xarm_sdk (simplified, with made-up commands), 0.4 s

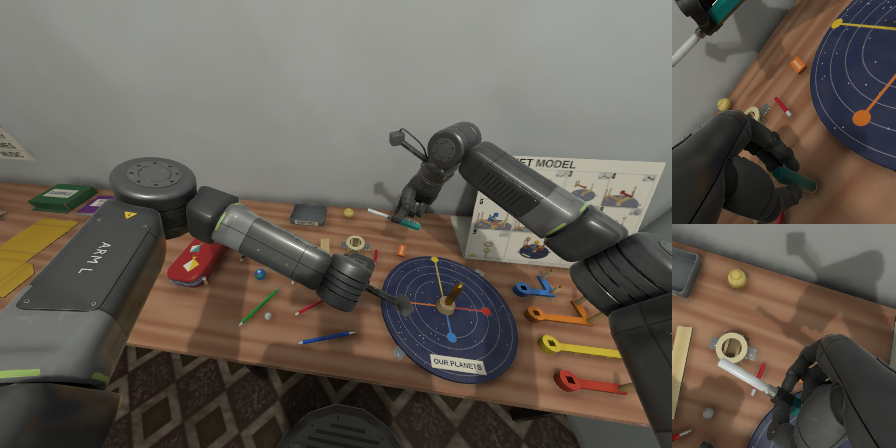R 565 -67 154, -45 36 -82, 84 -13 -52, 4, tips 18 33 107, 18 59 109, 7 45 63, -10 43 56, -21 42 51. L 429 10 47, 4 9 -100, -96 28 -1, 7, tips 15 -31 124, 24 -55 125, 6 -52 125, -10 -43 56, -22 -42 51. Head 9 38. Camera 140 13 553, 70 12 -70, 15 -99 -2
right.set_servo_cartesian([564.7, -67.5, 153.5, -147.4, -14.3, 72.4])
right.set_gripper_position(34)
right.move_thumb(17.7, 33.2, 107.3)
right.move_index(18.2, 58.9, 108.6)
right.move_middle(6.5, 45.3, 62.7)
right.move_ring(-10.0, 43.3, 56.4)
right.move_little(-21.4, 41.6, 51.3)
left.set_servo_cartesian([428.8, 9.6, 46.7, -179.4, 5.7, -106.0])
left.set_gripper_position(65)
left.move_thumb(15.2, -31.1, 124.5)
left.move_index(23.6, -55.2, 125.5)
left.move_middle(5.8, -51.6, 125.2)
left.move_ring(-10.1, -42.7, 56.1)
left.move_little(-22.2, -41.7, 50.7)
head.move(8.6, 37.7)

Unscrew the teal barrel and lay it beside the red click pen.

right.set_servo_cartesian([565.5, -66.9, 153.4, -147.4, -14.3, 72.4])
right.set_gripper_position(0)
right.move_thumb(20.5, 58.0, 89.3)
right.move_index(23.6, 35.6, 91.2)
right.move_middle(6.5, 45.4, 62.7)
right.move_ring(-10.1, 43.5, 56.0)
right.move_little(-21.0, 41.7, 51.4)
left.set_servo_cartesian([429.5, 10.2, 46.6, -179.4, 5.7, -106.0])
left.set_gripper_position(0)
left.move_thumb(14.6, -38.5, 122.4)
left.move_index(22.6, -50.7, 123.5)
left.move_middle(6.3, -48.1, 123.5)
left.move_ring(-10.3, -42.8, 56.0)
left.move_little(-21.9, -41.7, 50.6)
